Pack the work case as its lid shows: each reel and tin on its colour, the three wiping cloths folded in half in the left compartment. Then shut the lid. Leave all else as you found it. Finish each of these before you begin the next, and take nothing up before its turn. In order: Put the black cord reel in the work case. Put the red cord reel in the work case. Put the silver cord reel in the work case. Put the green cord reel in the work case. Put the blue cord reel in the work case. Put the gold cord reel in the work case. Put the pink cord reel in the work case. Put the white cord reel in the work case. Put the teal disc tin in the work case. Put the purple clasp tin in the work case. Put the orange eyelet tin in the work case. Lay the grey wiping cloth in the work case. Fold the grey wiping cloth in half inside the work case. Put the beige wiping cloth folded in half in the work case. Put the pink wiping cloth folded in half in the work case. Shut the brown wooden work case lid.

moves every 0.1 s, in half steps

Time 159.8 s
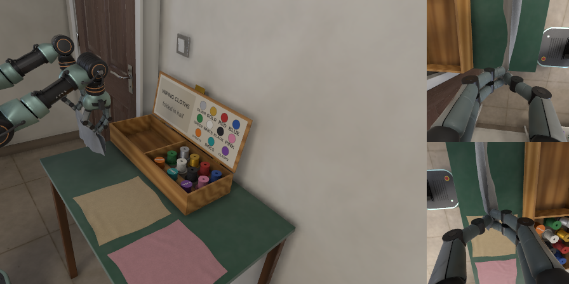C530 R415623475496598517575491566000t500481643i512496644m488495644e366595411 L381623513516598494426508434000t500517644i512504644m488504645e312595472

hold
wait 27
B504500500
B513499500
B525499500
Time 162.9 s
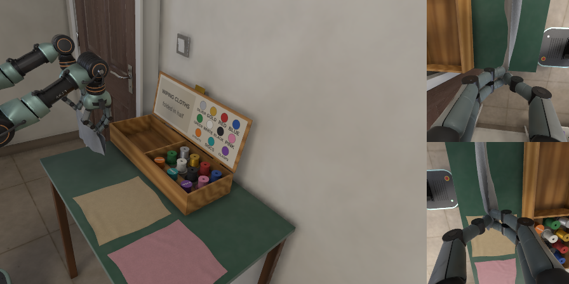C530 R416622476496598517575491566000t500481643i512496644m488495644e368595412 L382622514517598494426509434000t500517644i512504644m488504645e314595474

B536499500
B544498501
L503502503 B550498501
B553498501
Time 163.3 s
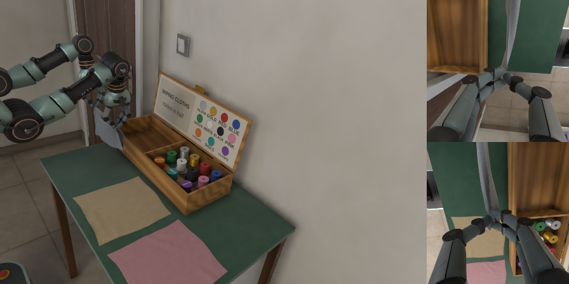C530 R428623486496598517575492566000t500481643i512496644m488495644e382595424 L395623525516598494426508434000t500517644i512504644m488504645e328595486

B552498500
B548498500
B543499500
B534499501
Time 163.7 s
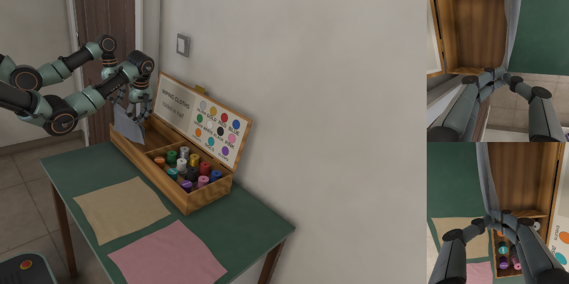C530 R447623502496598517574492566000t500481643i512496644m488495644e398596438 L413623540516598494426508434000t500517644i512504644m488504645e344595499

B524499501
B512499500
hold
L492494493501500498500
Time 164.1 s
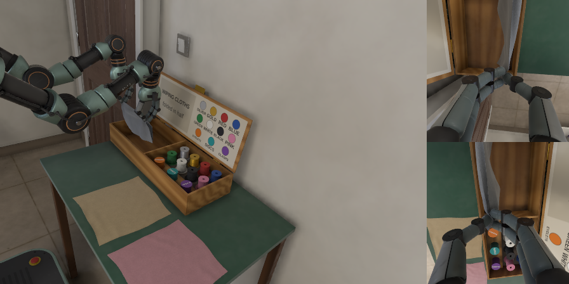C530 R452623506496598517574492566000t500481643i512496644m488495644e403596442 L418623545516598494426508433000t500517644i512504644m488504645e349595503

hold
hold
hold
R502500501
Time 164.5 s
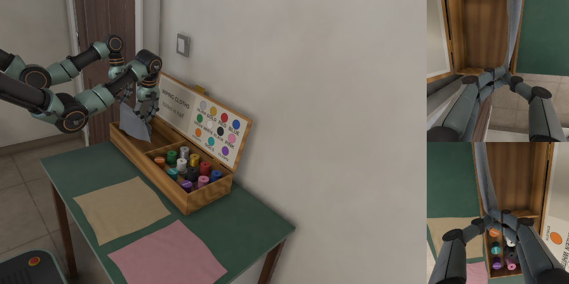C530 R452623506496598517574492566000t500481643i512496644m488495644e403595442 L418623544517598494426509433000t500517644i512504644m488504645e349595503

hold
hold
hold
hold
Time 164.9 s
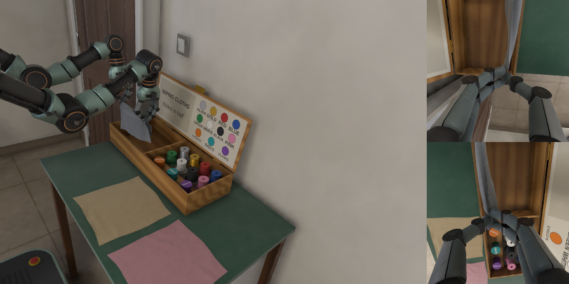C530 R452623506496598517574491566000t500481643i512496644m488495644e403596442 L418623544517598494426509433000t500517644i512504644m488504645e349595503

hold
hold
hold
hold
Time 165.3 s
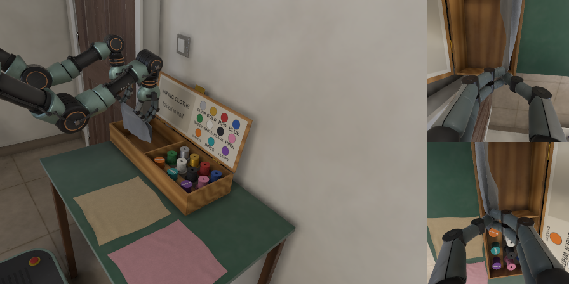C530 R452623506496598517574492566000t500481643i512496644m488495644e403595442 L418623544517598494426509433000t500517644i512504644m488504645e349595503

hold
hold
hold
hold
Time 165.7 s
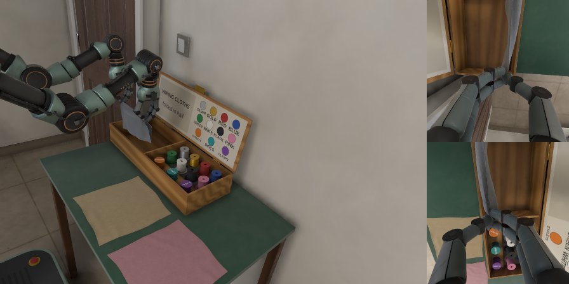C530 R452623506496598517574491566000t500481643i512496644m488495644e403595442 L418623544517598494426509433000t500517644i512504644m488504645e349595503

hold
hold
hold
hold
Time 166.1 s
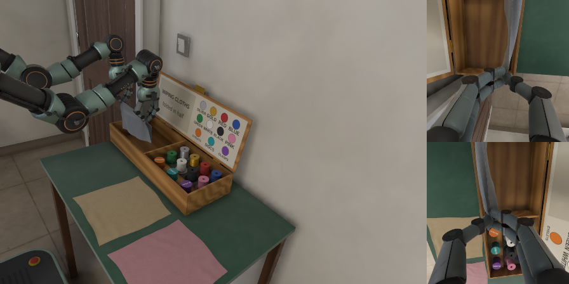C530 R452623506496598517574491566000t500481643i512496644m488495644e403595442 L418623544517598494426509433000t500517644i512504644m488504645e349595503

hold
hold
hold
hold
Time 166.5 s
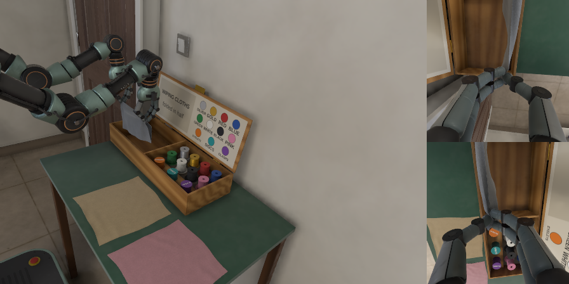C530 R452623506496598517574491566000t500481643i512496644m488495644e403595442 L418623544517598494426509433000t500517644i512504644m488504645e349595503

R499508497 L498508499
R497520497497500501500 L499520497499500502500
R497532497496500500500 L497532497500500504500
R498540499496500500500 L497540497500500506500
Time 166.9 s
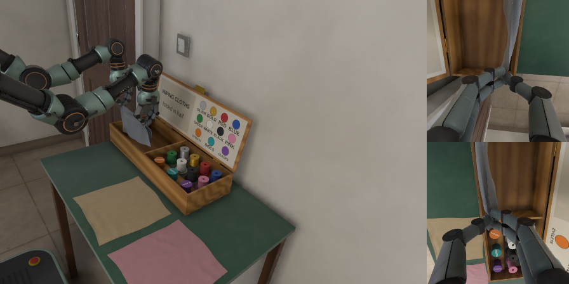C530 R452628506496599515574493566000t500481643i512496644m488495644e403596441 L418628544515599494426507433000t500517644i512504644m488504645e348596503

R496548499494500500500 L497548497500500506500
R497552497493500502500 L496550499500500506500
R497550497493500502500 L496550499502500507500
R497550497 L497550497502500507500
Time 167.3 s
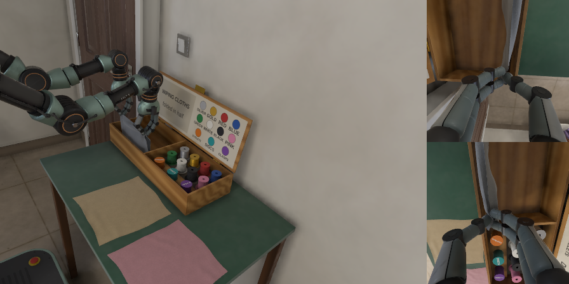C530 R451638505495599510575497567000t500481643i512495644m488495644e403597441 L417638544510599494425503433000t500517644i512504644m488504645e348597502

R498548499496500500500 L499548497500500506500
R502546501494502500500 L502546501500500504500
R510532508498502495500 L508534507504500500500
R515524512503500493500 L514524514506500496500
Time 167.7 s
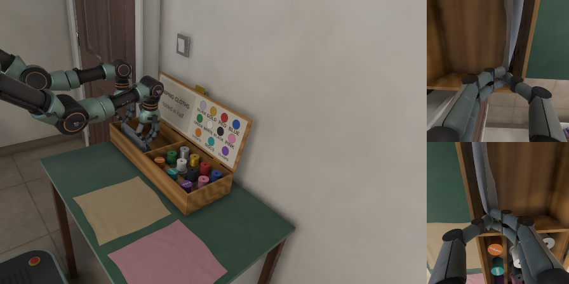C530 R453649507496600507575498566000t500481643i512495644m488495644e403596441 L419649545507600495425502433000t500517644i512504644m488504645e348596503

R516516515505500491500 L516514515507500494500
R518514515507500492500 L518512515508500495500
R518512515507500492500 L518512515508500495500
R516512515505500491500 L516512515507500492500
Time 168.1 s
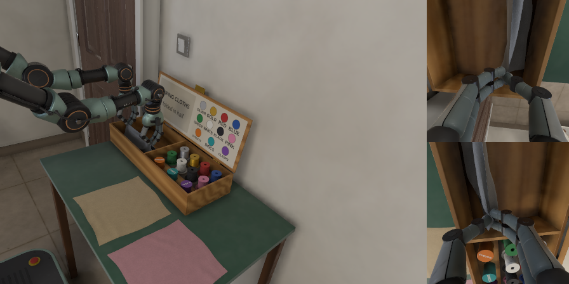C530 R457653511502599512575491566000t500481643i512495644m488495644e405595442 L423653549511599501426509434000t500517644i512504644m488504645e349593505

R514512514505500491500 L516512515507500492500
R515512512505500491500 L515512512507500492500
R515512510505500491500 L513512511509500493500
R515512512508500490500 L513514511509500493500
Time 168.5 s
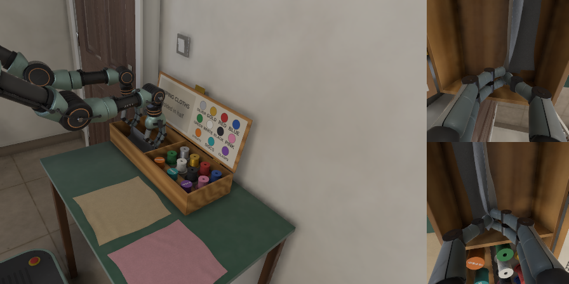C530 R461656514508598515574484565000t500481643i512495644m488495644e406593443 L427656552516598506426516434000t500517644i512504644m488504645e350593505

R513514511508500490500 L513514511509500493500
R512516509505500491500 L513514511507500492500
R512514509505500491500 L511514511507500492500
R511514511505500491500 L509514510507500492500
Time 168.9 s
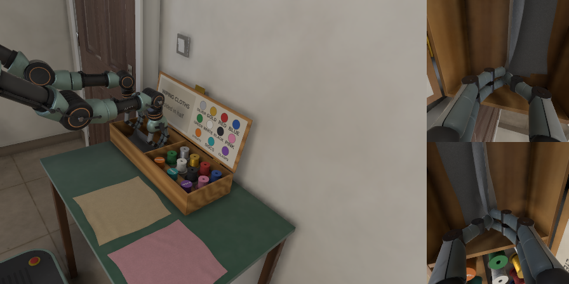C530 R464660517514597520573476564000t500481643i512495644m488495644e406593443 L430660555521597512427524435000t500517644i512504644m488504645e350592506

R510514508505500491500 L508514507507500492500
R509512505507500492500 L508512507507500494500
R507512505507500492500 L506512507507500494500
R505512504505500493500 L504510506507500494500
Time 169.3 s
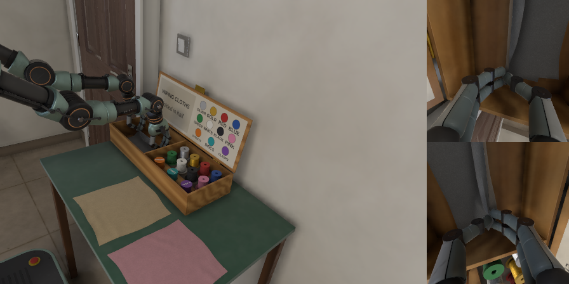C530 R466663519520595524571469563000t500481643i512495644m488495644e406593443 L433663557526595516429530437000t500517644i512504644m488504645e350591506

R505512504505500493500 L503512503507500494500
R505510504505500493500 L505512504507500494500
R505512504505500493500 L505512504507500494500
R505510504505500493500 L505510504507500494500
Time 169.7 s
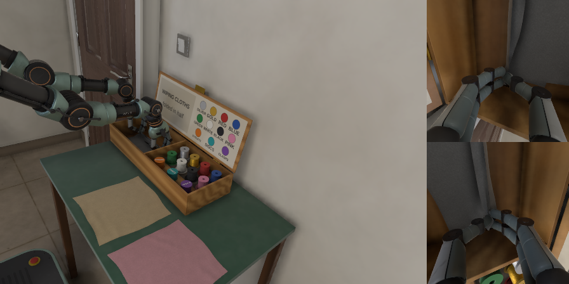C530 R468666520524593527570465562000t500481643i512496644m488495644e406593443 L434666558529593520430535438000t500517644i512504644m488504645e350592506

R506512502505502493500 L503510503507500494500
R504512501505502493500 L503510503506500496500
R504510501505500493500 L503510503506500496500
R502508501504500495500 L503506503504500495500
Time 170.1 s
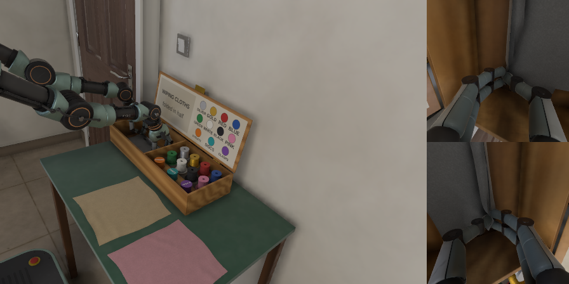C530 R469669522528591530568459560000t500481643i512496644m488495644e407593443 L436669560533591525432541440000t500517644i512504644m488504645e351591507

R500502500 L498504499
hold
hold
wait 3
L494496498
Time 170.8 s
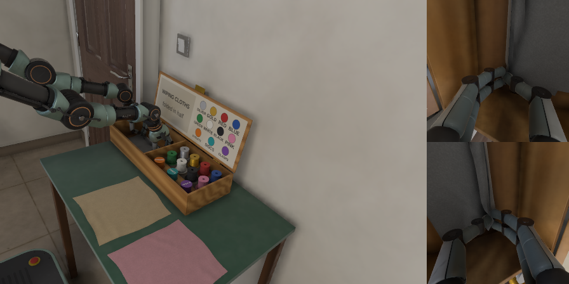C530 R470670522529591530568458560000t500481643i512495644m488495644e407592443 L436670560534591525432542440000t500517644i512504644m488504645e351590507

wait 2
L496496499
hold
Rm500493497 Li500507496m500508495
Rt500506498i500501499m500501499 Lt500493497i500499499m500500498
Rt500499501i500517502m500517502 Lt500501500i500484502m500484501
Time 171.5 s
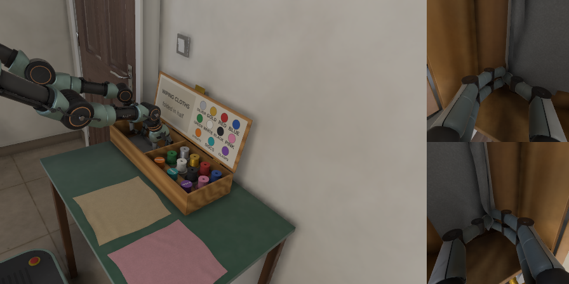C530 R470670522529591530568458560000t500481643i512496644m488496644e407592443 L436670560534591525432542440000t500517644i512504644m488503645e351591507

Rt500494502i500522502m500526502 Lt500507501i500475502m500474502
Rt500492502i500522502m500522502 Lt500510502m500474502
Ri500517501m500517501 Lt500507502i500483501m500483501
Rm500508501
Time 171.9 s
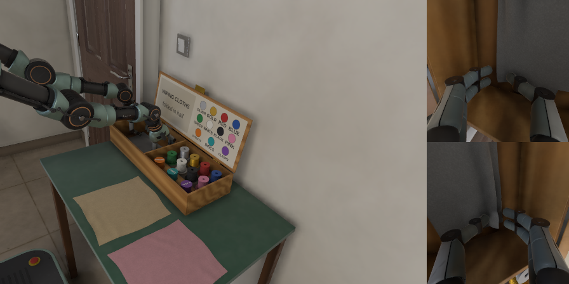C530 R470670522529591530568458560027t500475645i512519646m488520646e407592443 L436670560534591525432542440028t500524645i512480646m488478646e351591507

Lm500498500
hold
hold
R497488497499500502500 L495488496
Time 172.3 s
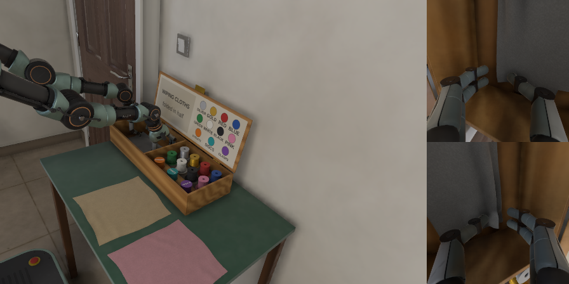C530 R470669522529591530568458560032t500474645i512524646m488524647e407592443 L436669560534591525432542440032t500525646i512476647m488476646e351591507

R496476494499498504500 L493476495497500503500
R492464493496498505500 L492466493494500504500
R491460490495500509500 L490456492492500505500
R485456488493500512500 L485456488488502508500
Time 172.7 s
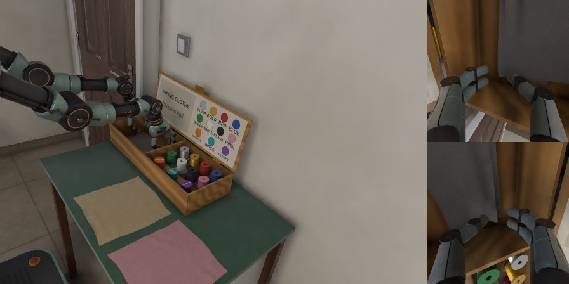C530 R468662521524593528570464562032t500474645i512524646m488524647e406594442 L434662559531593520430536438032t500525646i512476647m488476646e350593506

R483454483493498514500 L482456485488502510500
R477454481489498517500 L475454480485500511500
R475452476487500518500 L471452476484500515500
R471452474489500519500 L471454476484502515500
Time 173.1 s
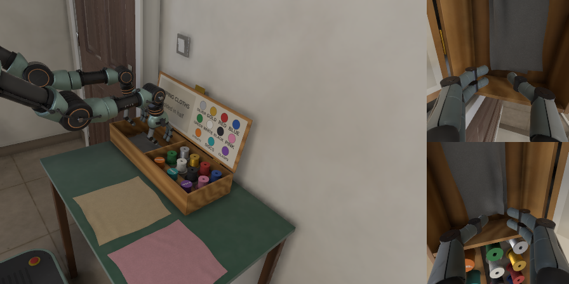C530 R464653516512597520573478564032t500474645i512524646m488524647e406593442 L429653555522597509427523435032t500525646i512476647m488476646e349593505

R469460474489500519500 L471458474484502515500
R466466470487500517500 L466464470484500515500
R463470467488500515500 L463470467486500514500
R463478467489498513500 L461478468489500513500
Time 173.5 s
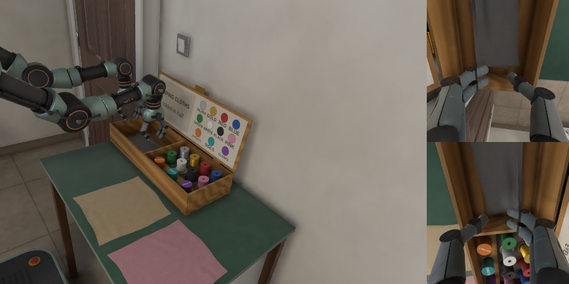C530 R456646510500599512575492566032t500474645i512524646m488524647e405595442 L422646548512599499425508434032t500525646i512476647m488476646e349594505

R466484472489498511500 L466484472491500512500
R474490479492500510500 L476490478492500510500
R484494485495500507500 L484494485493500506500
R492496493497500503500
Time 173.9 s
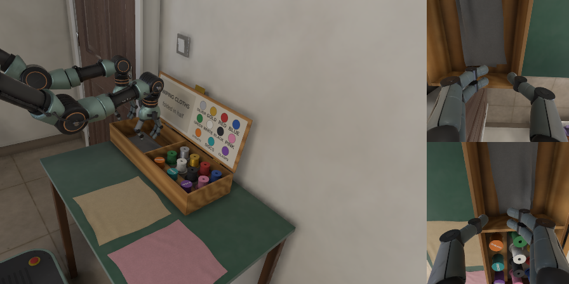C530 R452644506494600507575500567032t500474645i512524646m488524647e403596441 L418644544506600493425500434032t500525646i512476647m488476646e348595503

R497498497 L494498498
hold
hold
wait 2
L500498500
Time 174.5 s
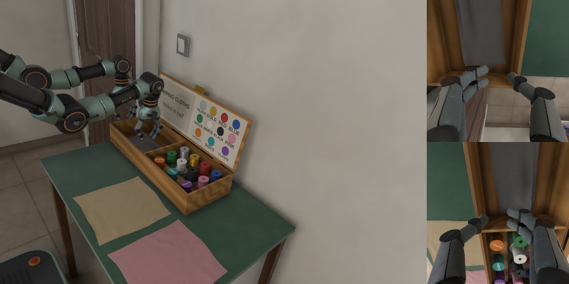C530 R452644506494600506575500566032t500474645i512524646m488524647e403596442 L417644544506600493425500434032t500525646i512476647m488476646e348596503

hold
L501498498
hold
hold
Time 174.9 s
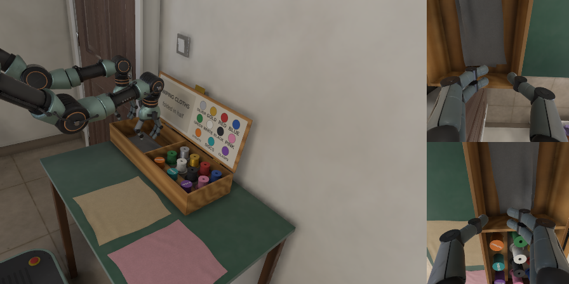C530 R452644506494600506575500566032t500474645i512524646m488524647e404596442 L418644544506600493425500434032t500525646i512476647m488476646e349595503

hold
R497502497 L496502499
R496516499e502516501 L496516499e503514503
R498532499e504532501 L498532499e503530503
R498542499e504540501 L498542499e503540503
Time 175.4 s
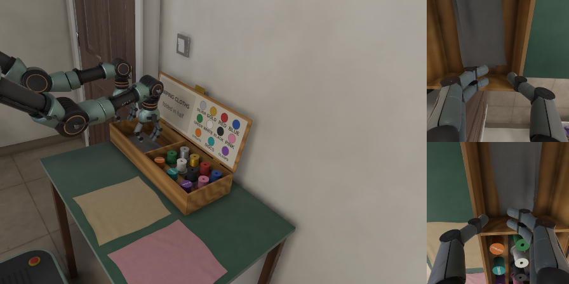C530 R451649506494600506575500566032t500474645i512524646m488524647e403600442 L418649544506600493425500434032t500525646i512476647m488476646e348599503

R501538498e504538501 L500540500e503536503
R499532497e504534501 L498532499e503534503
R499516497e504520501 L499514497e503518503
R496502499 L497502497
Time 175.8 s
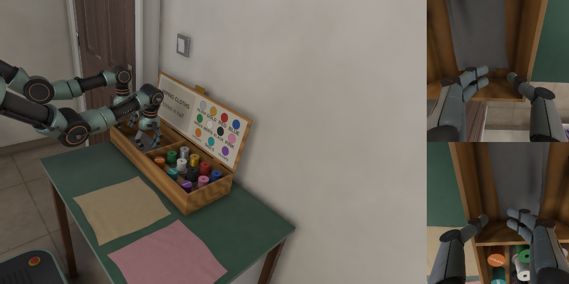C530 R452656506494600506575500566032t500474645i512524646m488524647e403607442 L418656544506600493425500434032t500525646i512476647m488476646e349607503

hold
hold
hold
L507502505504500500500t500498500i500502500m500501500
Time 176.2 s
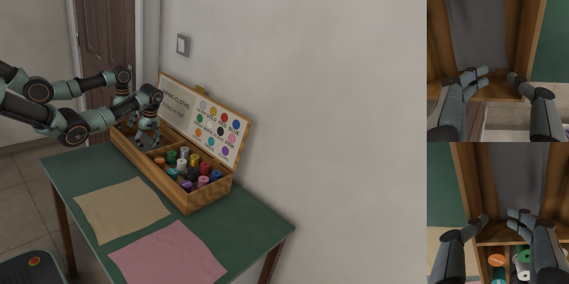C530 R451656506494600506575500566032t500474645i512524646m488524647e403607442 L418656544506600493425500434032t500525646i512476647m488476646e348607503

L515506512508500496500t500489500i500510500m500509500
L523510517511500493500t500488500i500512500m500511500
L528512523515498493500t500494500i500511500m500511500
L531512525518498492500t500496500i500505500m500505500
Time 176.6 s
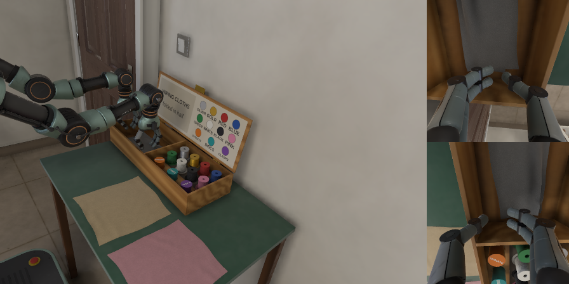C530 R452656506494600506575500566032t500474645i512524646m488524647e403607442 L422658548509600500425506434014t500515646i512484647m488484647e350604504

L531514525518500492500t500497499m500501500
L526514521516500491500t500492497i500504498m500503498
L523512519514500490500t500498499i500502499m500501499
L518512515512500490500t500501500i500501500m500501500
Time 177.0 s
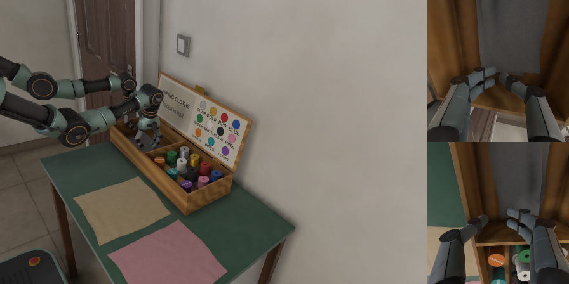C530 R452656506494600506575500566032t500474645i512524646m488524647e403607442 L429662554515598513427520435003t500510644i512490646m488488645e352602504

L515512512513500488500i500499501m500500501
L512514509511500487500t500502501
L510510508509500488500
L507510509509500488500
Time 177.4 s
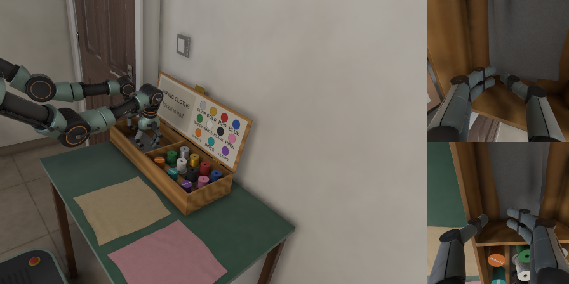C530 R452656506494600506575500566032t500474645i512524646m488524647e403607442 L433665557523595521429531437007t500513645i512489647m488488646e351604503

L506512507508500490500
L504514506507500492500
L503516503507500494500
L500516500504500495500
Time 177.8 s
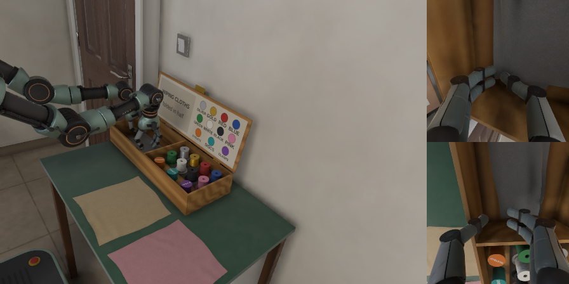C530 R451656506494600506575500566032t500474645i512524646m488524647e403607442 L434668559529592526431539439007t500513645i512489647m488488646e350606502

L499512497503500497500
L498506499
L498502499
hold
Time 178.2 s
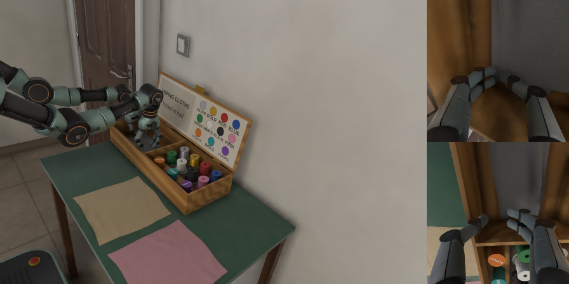C530 R452656506494600506575500566032t500474645i512524646m488524647e403607442 L435670559530591527431540440007t500513645i512489647m488488646e349607502

hold
hold
L497500497
L497504497
L497506497
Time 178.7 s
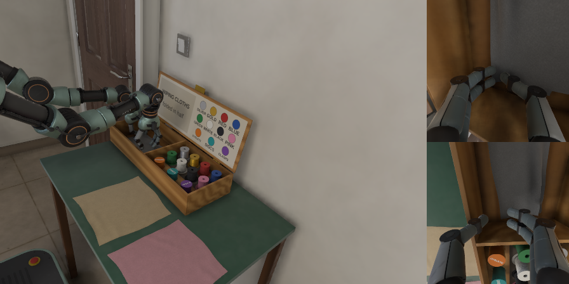C530 R452656506494600506575500566032t500474645i512524646m488524647e403607442 L435671559530591527431540440007t500513645i512489647m488488646e349607502

L498504499
hold
hold
Lt500501501
hold
Lt500502501
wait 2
L498500499501500498500t500503501
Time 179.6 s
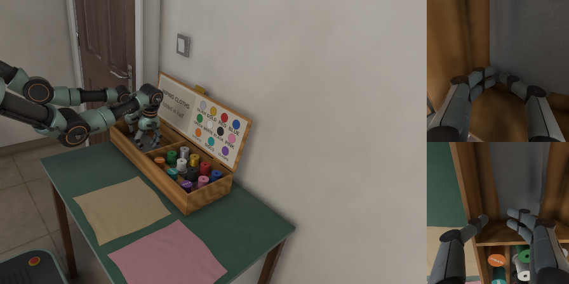C530 R451656506494600506575500566032t500474645i512524646m488524647e403607442 L435672559530591527431540440006t500511645i512489647m488488646e349606502

L499500502
L503500503503500497500
L504500506503500497500
L504502506503500497500
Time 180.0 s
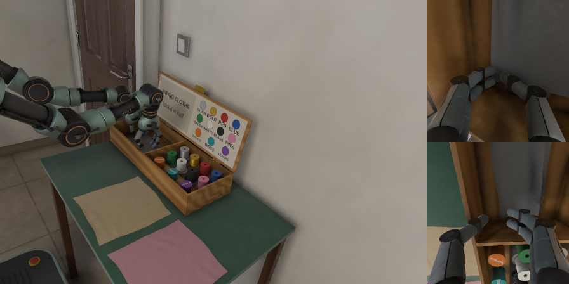C530 R451656506494600506575500566032t500474645i512524646m488524647e403607442 L436671560532590529432543440007t500512645i512489647m488488646e349606502

L504502506503500497500
L503500503503500497500t500503502
L503500503501500496500
L501502503501500496500
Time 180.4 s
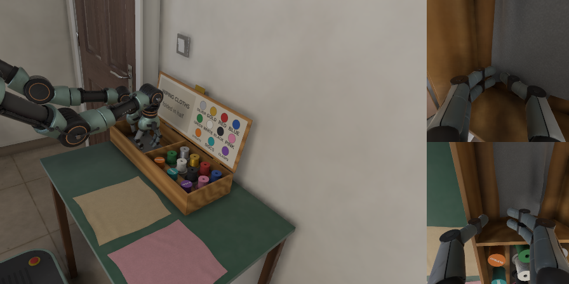C530 R451656506494600506575500566032t500474645i512524646m488524647e403607442 L437671561533589530433545441007t500513646i512489647m488488646e350606503

L501502503
hold
Lt500503501
hold
hold
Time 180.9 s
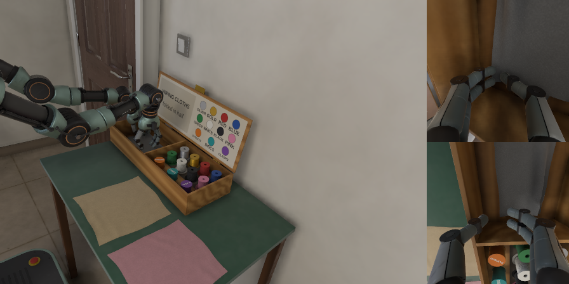C530 R451656506494600506575500566032t500474645i512524646m488524647e403607442 L438671562534589531434546441007t500513646i512489647m488488646e350605503

L494496498497500501500
L494488498496500505500
L495480496493502506500t500502500
L494474493491502507500t500500499
